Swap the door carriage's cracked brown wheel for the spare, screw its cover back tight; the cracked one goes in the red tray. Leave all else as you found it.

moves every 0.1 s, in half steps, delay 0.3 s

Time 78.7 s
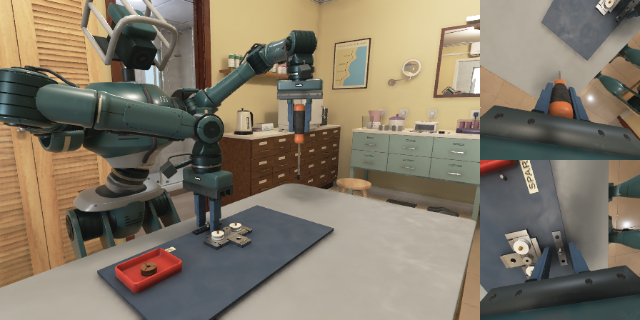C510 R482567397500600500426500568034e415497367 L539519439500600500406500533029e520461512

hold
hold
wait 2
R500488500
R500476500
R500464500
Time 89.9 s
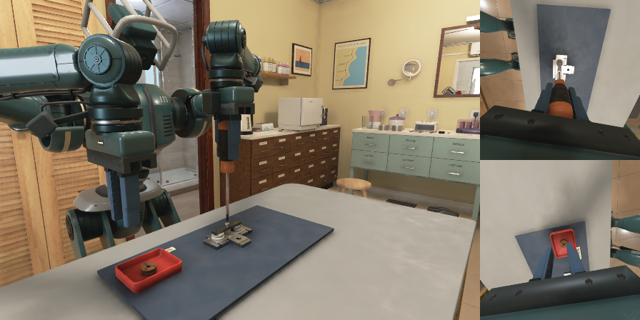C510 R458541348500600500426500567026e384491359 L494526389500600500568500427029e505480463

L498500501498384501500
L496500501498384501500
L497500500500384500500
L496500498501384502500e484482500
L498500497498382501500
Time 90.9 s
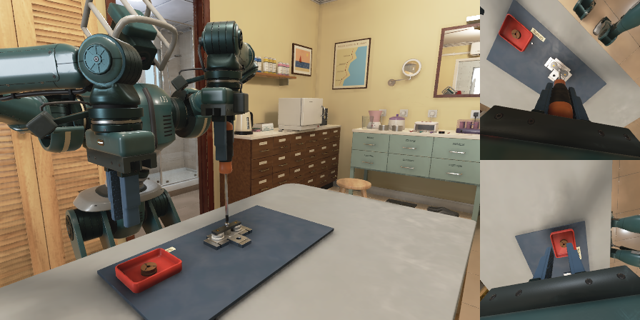C510 R458541348500600500426500567026e384491359 L492527389500600500518500598029e501472464

L500506497498434501500
L502514499500484500500
L498512501500546500500
L501508502502594499500
L502508503502616499500
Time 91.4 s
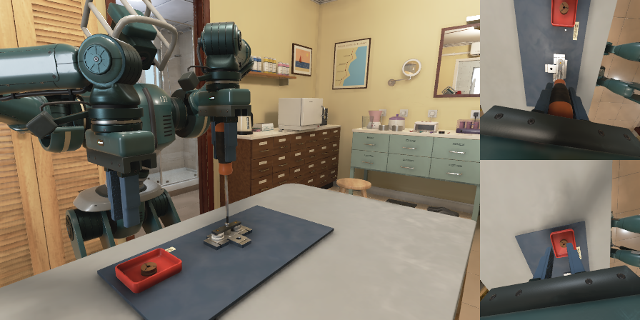C510 R458541348500600500426500567026e384491359 L492528388500600500439500579029e498470463

L502508503502620499500e512512503
L502508503502620499500
L502508503502620499500
L504508502502622499500
L504508502502622499500
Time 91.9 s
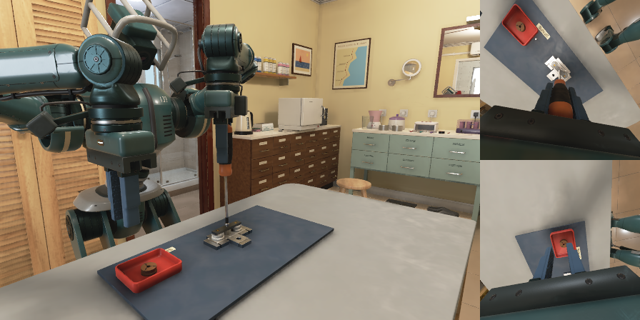C510 R458541348500600500426500567026e384491359 L492528389500600500524500597029e501472464

L506508501502620499500
L506508501502620499500
L506508501502620499500
L504508499502620499500
L504508499502620499500
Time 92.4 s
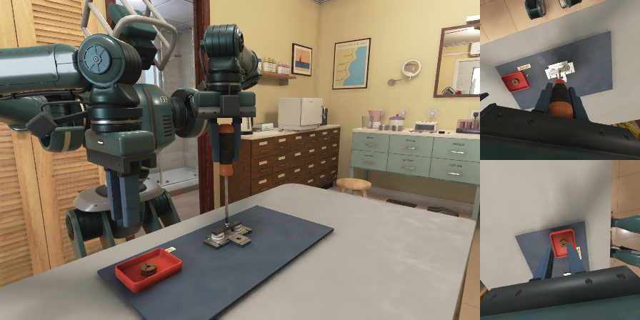C510 R458541348500600500426500567026e384491359 L493528389500600500598500520029e504477464

L503508498502622499500
L503508498502622499500e501510494
L502508496502620499500
L500510497502620499500
L500510497500620497500
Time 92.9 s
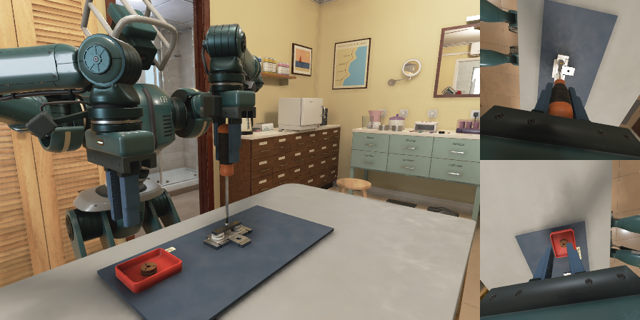C510 R458541348500600500426500567026e384491359 L493528389500600499569500427029e505481463

L499510498502622499500
L499510498502622499500
L499510498502620499500
L499510498502612499500
L500510500502570499500
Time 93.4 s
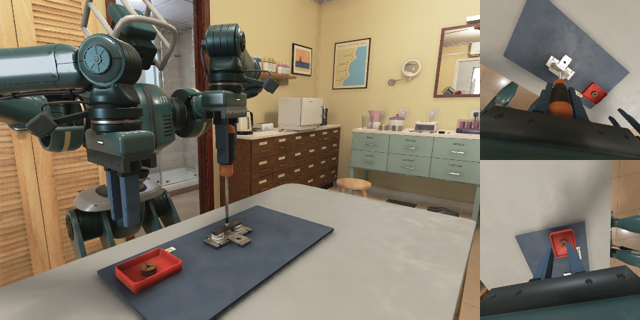C510 R458541348500600500426500567026e384491359 L493528388500600499454499411029e505483462

L500510500503526500500
hold
hold
L501498502
L501490502500494500500
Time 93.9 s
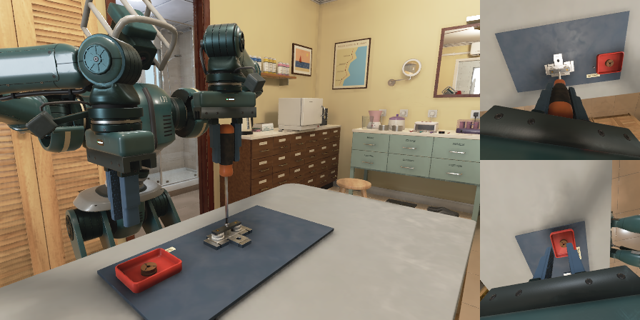C510 R458541348500600500426500567026e384491359 L493528388500600499410500457029e505485461

L501488502500452500500
L501492502500408500500
L503498500500388500500
L503500500498384501500e499486506
L502500503498384501500
L501498504498384501500
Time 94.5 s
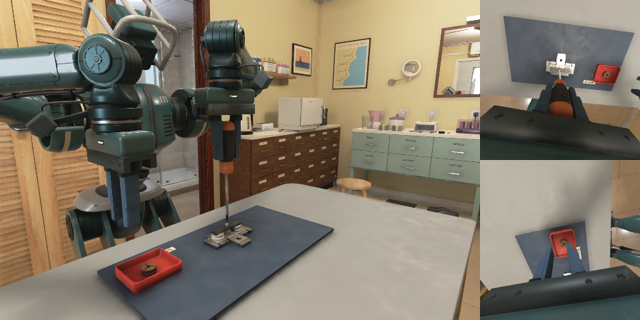C510 R458541348500600500426500567026e384491359 L493526388500600500431500428029e505484461

L500498503498384501500
L500500503498384501500
L500502503498384501500
L500500503498384501500
L500500503501384502500e492482503
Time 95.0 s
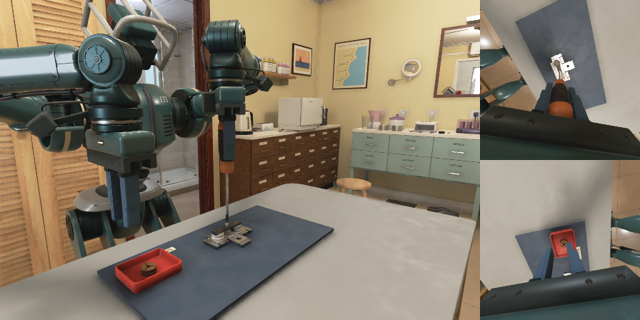C510 R458541348500600500426500567026e384491359 L494526389500600500533500406029e505481462

L497500502501384502500
L496500501498384501500
L497500500498384501500
L497500500500382500500
L496500498500382500500
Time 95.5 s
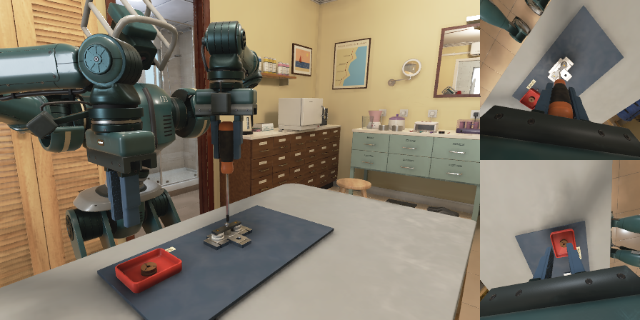C510 R458541348500600500426500567026e384491359 L493527389500600500597500476029e504477463

L496498498498384501500
L499500498498384501500
L499500498500384500500
L498500497500384500500e483484498
L498500497498384501500
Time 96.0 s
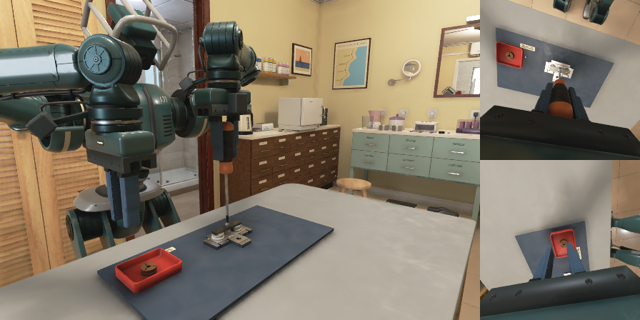C510 R458541348500600500426500567026e384491359 L492527389500600500556500583029e502474464

L500500497498392501500
L502508499498434501500
L500514500500484500500
L501510502502546499500
L501510502502596499500
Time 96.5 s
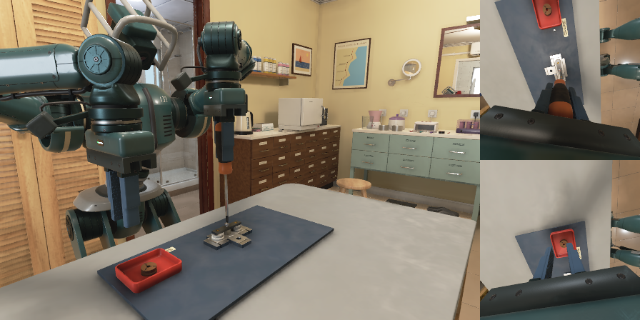C510 R458541348500600500426500567026e384491359 L492527389500600500454500589029e498470464

L502508503502616499500
L502508503502620499500
L502508503502620499500
L504508502502620499500e510512503
L504508502502620499500
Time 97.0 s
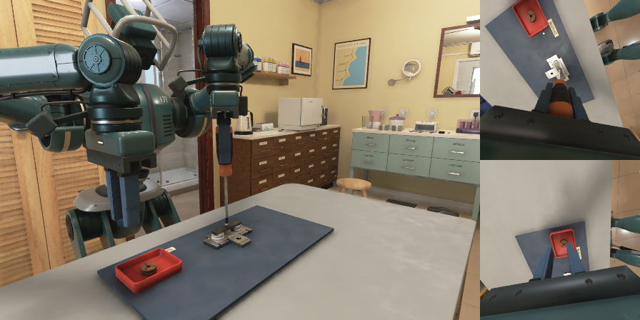C510 R458541348500600500426500567026e384491359 L492528389500600500500500600029e501472464

L504508502502620499500
L506508501502620499500
L506508501502620499500
L506508501502620499500
L504508499502622499500
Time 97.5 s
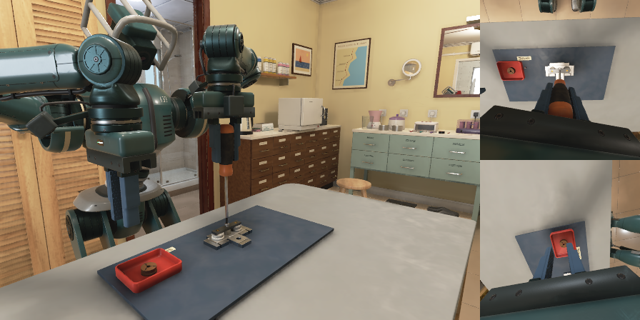C510 R458541348500600500426500567026e384491359 L492528389500600500584500554029e503476464

L503508498502622499500
L503508498500620497500
L503508498500620497500
L503508498502620499500
L502510496502620499500
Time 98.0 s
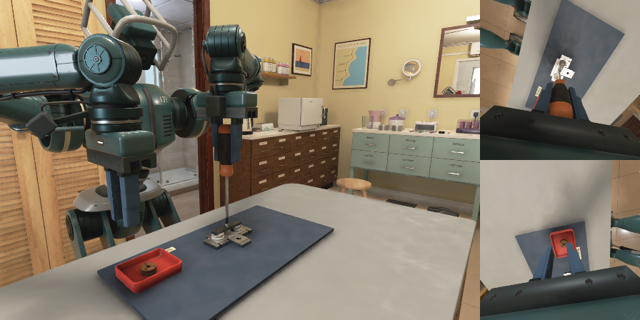C510 R458541348500600500426500567026e384491359 L493528389499600500585500447029e505480463

L500510497502620499500
L499510498502620499500e499506496
L499510498502620499500
L499510498502622499500
L497510500502614499500
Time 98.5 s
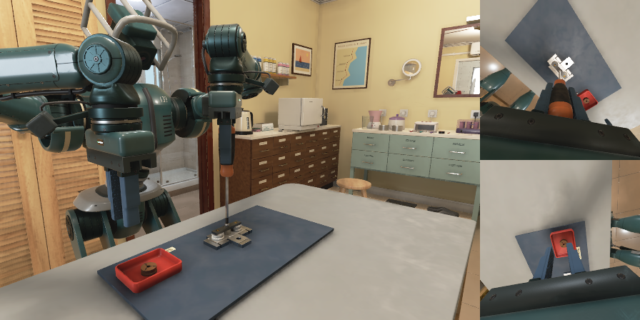C510 R458541348500600500426500567026e384491359 L493528388500600499478499402029e505484462

L499510498502570499500
L500510500502526499500
hold
hold
L503500500
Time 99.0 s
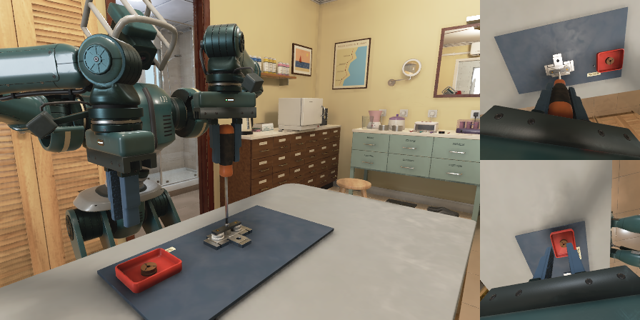C510 R458541348500600500426500567026e384491359 L493528388500600499407500463029e505485461

L501490502501492502500
L501488502500452500500
L501492502500408500500
L503498500500388500500
L503500500498384501500
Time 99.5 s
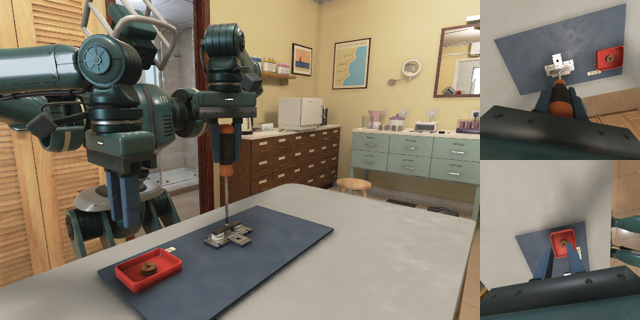C510 R458542348500600500426500567026e384491359 L493527388500600500407500463029e505485461

L501500502498384501500
L502500503498384501500
L502500503498384501500e499486506
L501500504498384501500
L500500503498384501500
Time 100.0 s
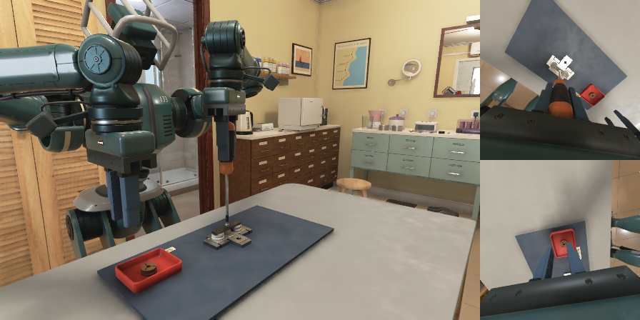C510 R458541348500600500426500567026e384491359 L493526388500600500481500402029e505483462

L498500501500384503500
L498500501501384502500
L497500502500384500500
L497500502500382500500e494480505
L497500502498382501500
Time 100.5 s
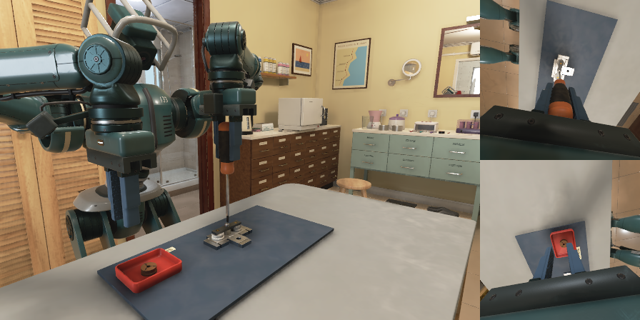C510 R458541348500600500426500567026e384491359 L494527389500600500579500439029e505480463

L497498500498384501500
L497500500498384501500
L496500498500384500500
L496500498500384500500
L498500497498384501500
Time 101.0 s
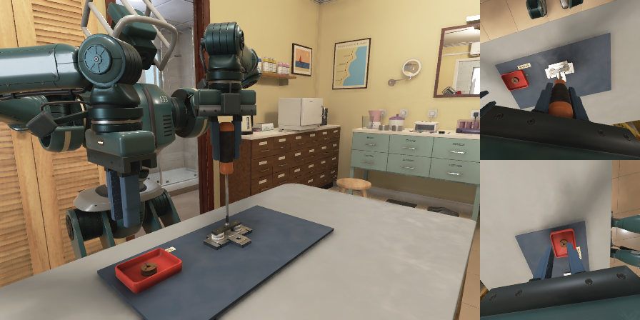C510 R458541348500600500426500567026e384491359 L493527390500600500590500543029e503475464

L499500498498384501500
L499500498498384501500
L499500496498392501500e482484496
L500508497501432502500
L500512500500484500500
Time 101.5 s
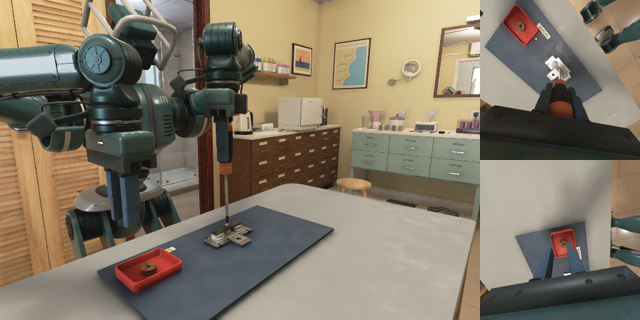C510 R458541348500600500426500567026e384491359 L492527389500600500513500599029e501472464

L501510502500546500500
L501510502502596499500
L502508503502616499500
L502508503502620499500
L502508503502620499500
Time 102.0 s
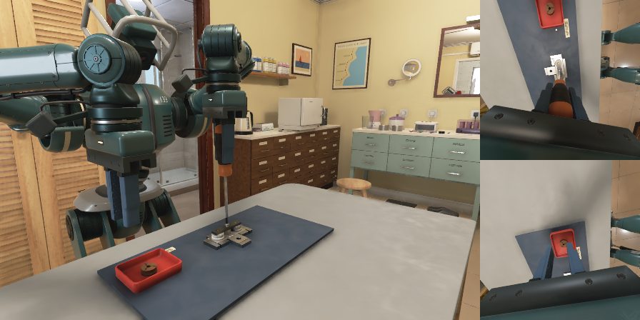C510 R458541348500600500426500567026e384491359 L492528389500600500458500591029e499471464

L504508502502620499500
L504508502502622499500
L506508501502622499500
L506508501502620499500
L506508501502620499500e507512499
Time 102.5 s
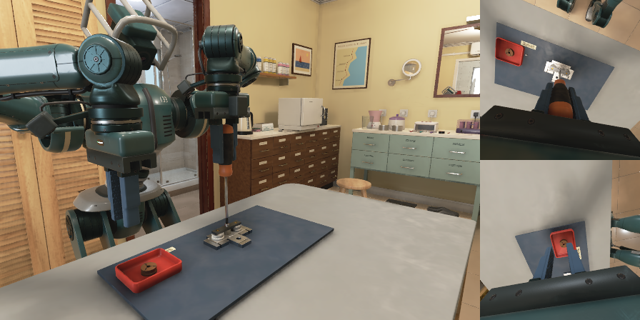C510 R458541348500600500426500567026e384491359 L492528389500600500568500573029e503475464

L506508501502620499500e507510502
L504508499502620499500
L503508498502622499500
L503508498502622499500
L503510498502620499500
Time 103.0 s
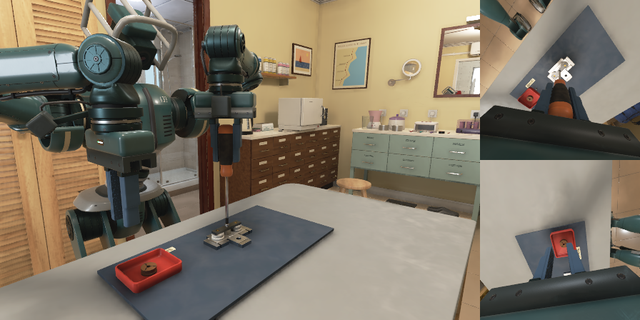C510 R458541348500600500426500567026e384491359 L493528389500600499595500470029e505479463

L500510497502620499500
L500510497500620497500
L500510497502622499500
L500510497502622499500
L499510498502620499500
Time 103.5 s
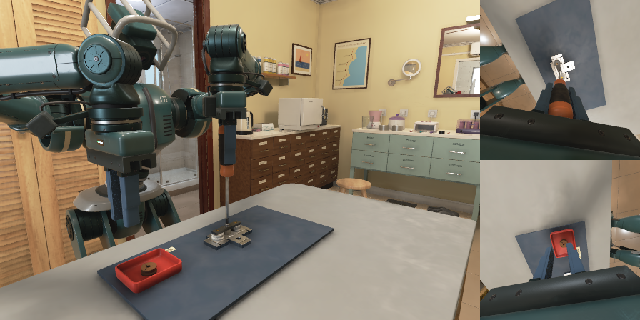C510 R458541348500600500426500567026e384491359 L494528389500600500514500401029e505482462

L499510498502620499500
L497510500502612499500
L500510500502572499500
L500510500
hold
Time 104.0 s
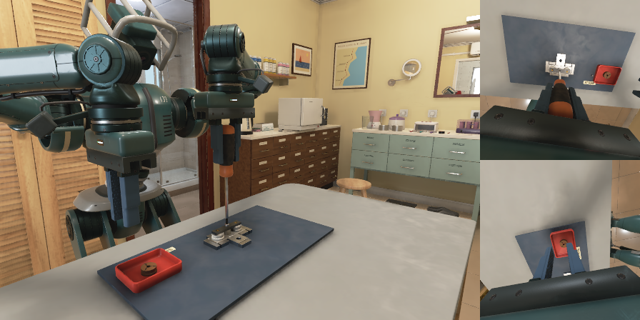C510 R458541348500600500426500567026e384491359 L493528388500600499417500444029e505485461

hold
L501498502
L501490502501494502500
L503488500501452502500
L503494500500408500500e494484502
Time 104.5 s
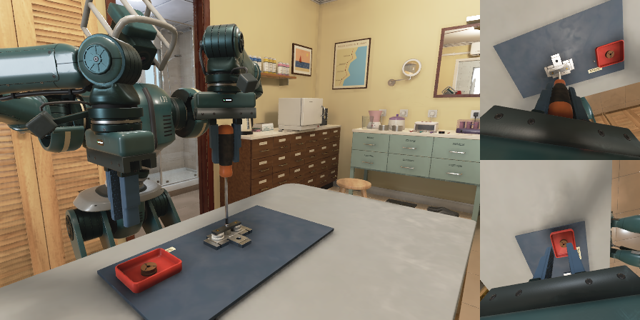C510 R458541348500600500426500567026e384491359 L493528388500600499404500472029e505486461

L503498500500388500500
L501498502498384501500
L501500502498384501500
L502500503500384500500
L502500503500384500500
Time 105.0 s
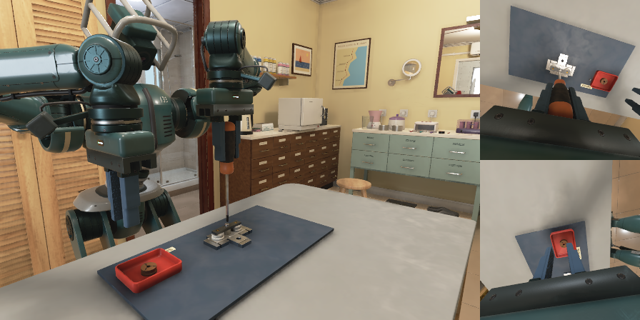C510 R458541348500600500426500567026e384491359 L493526388500600500443500418029e504483461

L500500503498384501500
L500500503498384501500
L500500503498384501500
L500500503500384500500
L498500504500384500500e495482504
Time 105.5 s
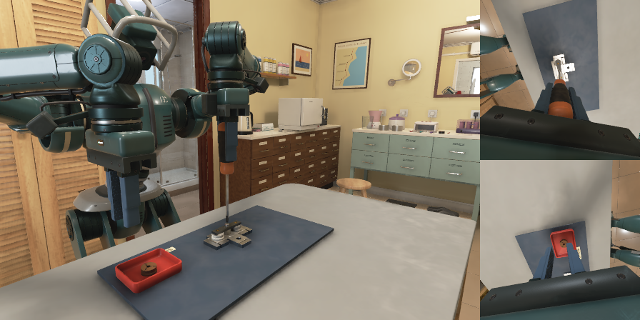C510 R458541348500600500426500567026e384491359 L494527389500600500548500412029e505481462

L496500501498384501500
L497500500498384501500
L497500500498384501500
L497500500500384500500
L496500501500384500500
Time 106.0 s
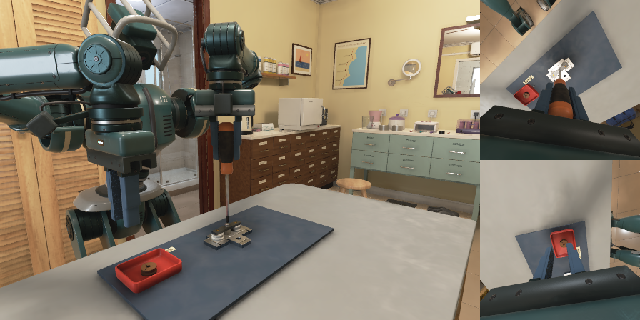C510 R458541348500600500426500567026e384491359 L493527389500600500600500503029e504478464

L497500500498384501500e488480501
L498500497498384501500
L498498497498384501500
L498500497498384501500
L500500497498392501500
